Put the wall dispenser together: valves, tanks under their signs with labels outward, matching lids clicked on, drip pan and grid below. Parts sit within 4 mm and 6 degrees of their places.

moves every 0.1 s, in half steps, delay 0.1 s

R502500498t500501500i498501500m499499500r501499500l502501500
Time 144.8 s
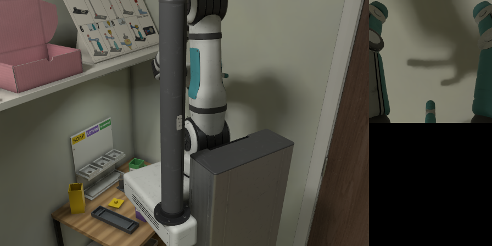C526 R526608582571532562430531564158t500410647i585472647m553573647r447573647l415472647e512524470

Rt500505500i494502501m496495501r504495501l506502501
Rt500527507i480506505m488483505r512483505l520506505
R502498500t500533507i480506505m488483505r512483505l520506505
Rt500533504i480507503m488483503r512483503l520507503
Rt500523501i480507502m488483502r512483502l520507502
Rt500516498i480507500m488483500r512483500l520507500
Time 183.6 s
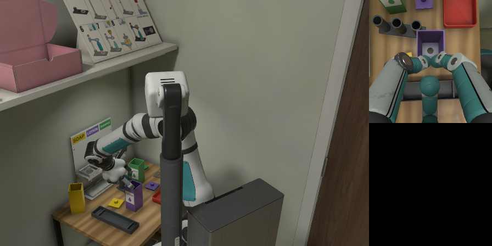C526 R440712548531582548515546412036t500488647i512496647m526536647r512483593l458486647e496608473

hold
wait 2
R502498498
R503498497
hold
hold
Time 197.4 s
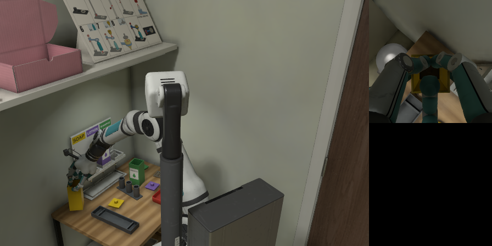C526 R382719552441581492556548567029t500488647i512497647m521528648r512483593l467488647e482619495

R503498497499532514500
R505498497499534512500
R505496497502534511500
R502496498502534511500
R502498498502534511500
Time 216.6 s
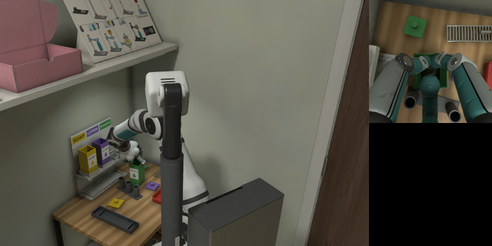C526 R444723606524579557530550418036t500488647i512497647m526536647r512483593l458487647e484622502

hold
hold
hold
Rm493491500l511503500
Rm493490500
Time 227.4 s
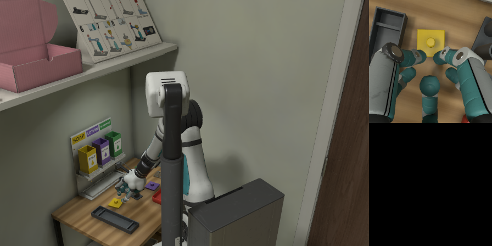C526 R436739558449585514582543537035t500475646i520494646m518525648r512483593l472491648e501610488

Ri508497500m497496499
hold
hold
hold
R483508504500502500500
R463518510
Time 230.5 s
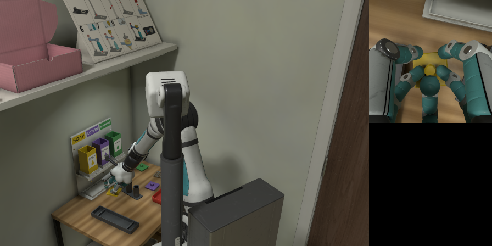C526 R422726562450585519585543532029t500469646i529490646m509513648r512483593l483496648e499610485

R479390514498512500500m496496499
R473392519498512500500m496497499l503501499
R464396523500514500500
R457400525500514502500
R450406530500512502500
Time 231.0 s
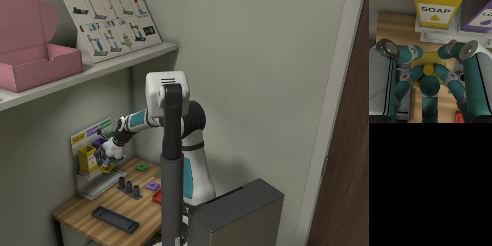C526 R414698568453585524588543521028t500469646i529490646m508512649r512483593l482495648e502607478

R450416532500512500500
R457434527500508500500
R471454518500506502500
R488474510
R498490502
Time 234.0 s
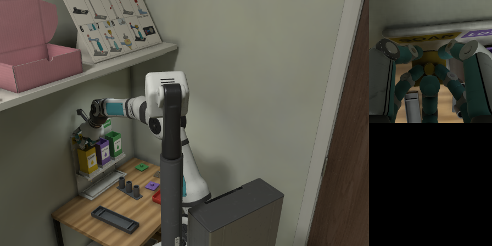C526 R392688582457585532590543507028t500469646i529490646m508512649r512483593l483494649e488614490

Rm498496498
R504496499
hold
hold
R504496499
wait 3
Rm505507500l493498500
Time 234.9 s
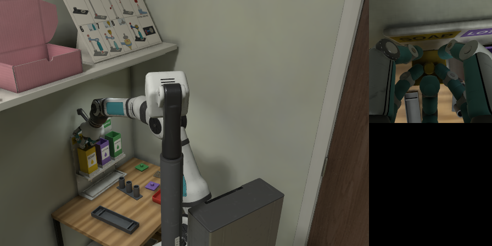C526 R392687581457585532590543507027t500469646i529490646m509511649r512483593l484493648e489614489

Rl492497500
Rm505507500l492497500
Rm504506500l497499500
Rm502503499l500501499
hold
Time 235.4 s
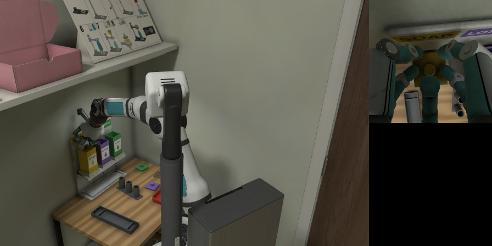C526 R392687581457585532590543507034t500469646i529490646m514519648r512483593l476491648e489614489

Rm500501499
Rl500501499
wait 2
R519480496
R538470494
R566492498500498502500
R585526507500496502500
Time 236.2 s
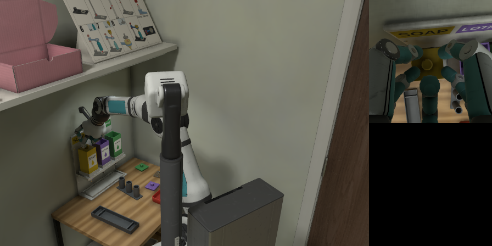C526 R396684581457584532590543507035t500469646i529490646m515520647r512483593l477492646e491612487

R594544511500496500500
R596550511500496500500
R596550511502494502500
R596550511502494502500
R596548511500494500500
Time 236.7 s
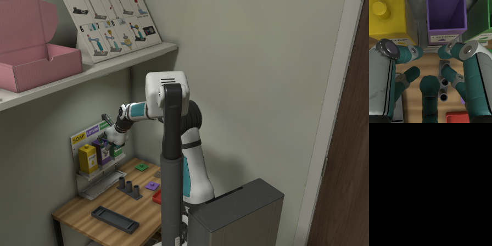C526 R422697584454583530589545512035t500469646i529490646m515520647r512483593l477492646e503609484

R596550511500494500500
R596550511502494500500
R594552511502494500500
R590558510500494500500
R586564509500494500500
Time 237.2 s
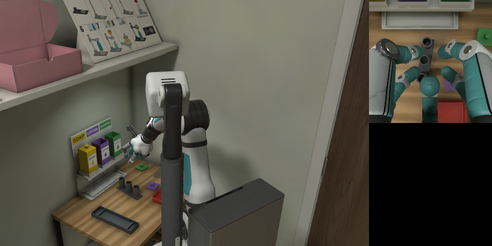C526 R448711587451583528587546517035t500469646i529490646m515520647r512483593l477492646e508609487

R584568508502494500500
R580570510502494500500
R572574508500494500500
R564572506500496500500
R552558505502498500500
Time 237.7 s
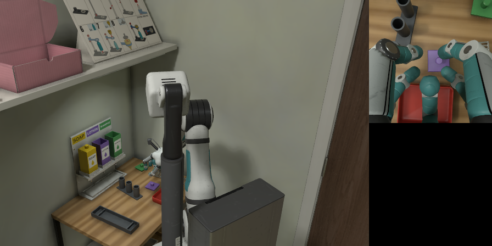C526 R469731589449582525586546522035t500469646i529490646m515520647r512483593l477492646e512613498

R538540502502498500500
R520520500
hold
hold
hold
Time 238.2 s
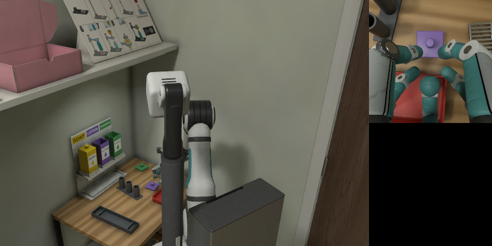C526 R475738590448582525585547523035t500469646i529490646m515520647r512483593l477492646e513615502

hold
hold
R498498498
hold
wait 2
R482508506
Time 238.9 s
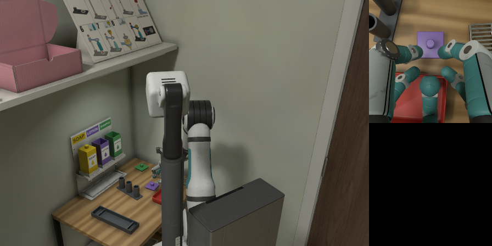C526 R475738590449582526585546523035t500469646i529490646m515520647r512483593l477492646e513615502

R464518516
R454526521
R456530521
R468534515
R484534507
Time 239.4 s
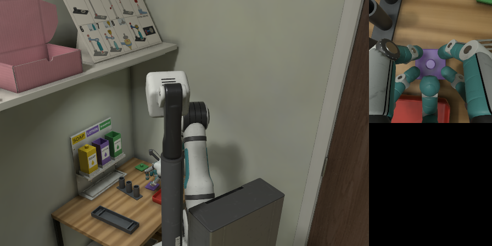C526 R464746595449582525586546523035t500469646i529490646m515520647r512483593l477492646e508620510

R496520501
hold
Rm500500499
hold
Rm495493500l508503500
hold
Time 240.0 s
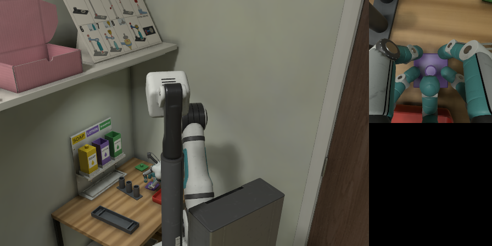C526 R463749596449582526585546523034t500469646i529490646m514519647r512483593l478493647e507622512

Rm495493500l508503500
hold
Rm498497499l503501500
Rm496496498l505501499
Rm495494498l507502498
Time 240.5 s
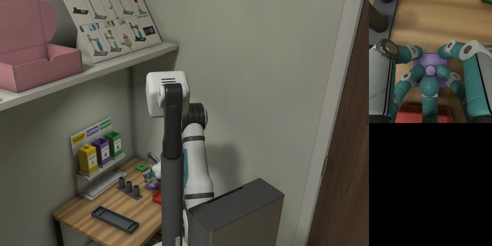C526 R463749596449582526585547523029t500469646i529490646m510513647r512483593l485495648e507622512

Rm493493497l508503496
Rm492493496l509505495
Rm491493494l508506494
Rm492494494l507508494
hold
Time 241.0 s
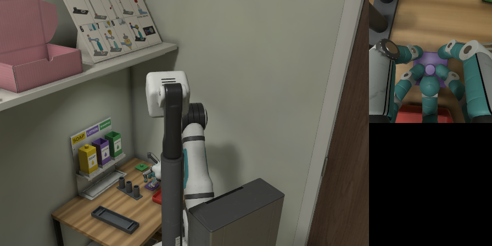C526 R463749596449582526585546523028t500469646i529490646m509511648r512483593l485494648e507622512

hold
R500472498
R498442500
R484416497500502500500
R470404495
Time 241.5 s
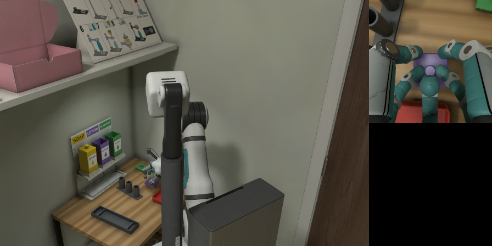C526 R462738596449582526586547522028t500469646i529490646m509512647r512483593l484496647e508617506

R456398496500502500500
R448398497500504500500
R440404495
R433410495500502500500
R428416494500504500500
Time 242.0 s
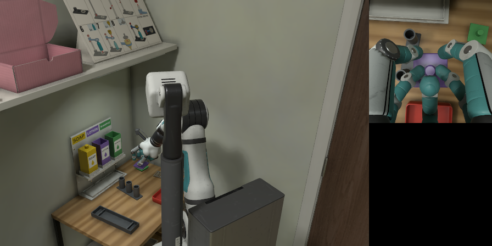C526 R447712595450582527586546520028t500469646i529490646m509512647r512483593l484496647e506611493

R421420495
R419422494500504502500
R417424494500504502500
R420426492
R424430493500502500500
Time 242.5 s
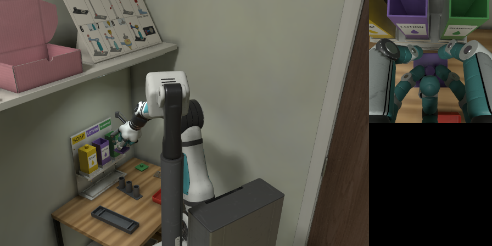C526 R427693593451582529587546518028t500469646i529490646m509512647r512483593l484496647e502610489

R440442495500504500500
R458458497
R480478498
R496492499
hold
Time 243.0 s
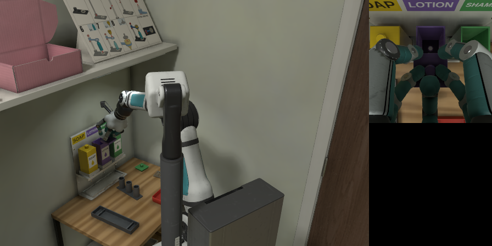C526 R414682593452582530587546516028t500469646i529490646m509512647r512483593l484496647e498611489

hold
hold
hold
R504498499
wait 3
R485498511500500502500
R464498523498500502500
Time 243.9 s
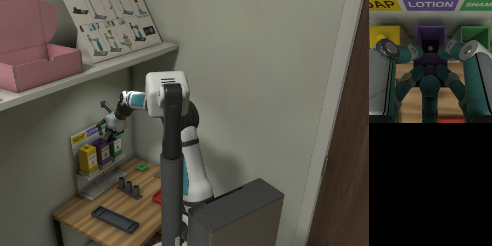C526 R414682593451582530587546516028t500469646i529490646m509512647r512483593l484496647e498612490

R452500530498500502500
R452500530498500502500
R469508522
R486518509
R498522502
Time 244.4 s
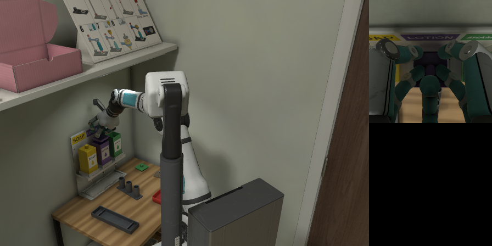C526 R403684600451582528587547515028t500469646i529490646m509512647r512483593l484496647e491617499

R502522498
R507526497
R509528496
R511532496
R511538496m496504501l500504501
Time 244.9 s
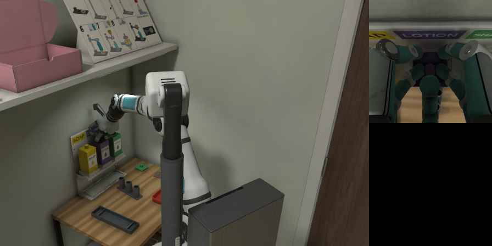C526 R403689599450582529587548515028t500469646i529490646m511509646r512483593l487493646e491617499

R507536497m491510502l497510502
R502530498m492513504l498514502
R500514502m493514505l497513502
R495500505m493514505l495513503
R494492507m493515504l493512502
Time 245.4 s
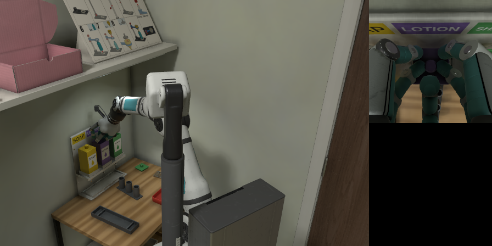C526 R404690599449581529586548516028t500469646i529490646m513508647r512483593l489491647e491617499

R497488505
R500494502m497498498l501500498
Rm497493495l503496497
R502498498m498490494l504493497
Rm496490494l506496496
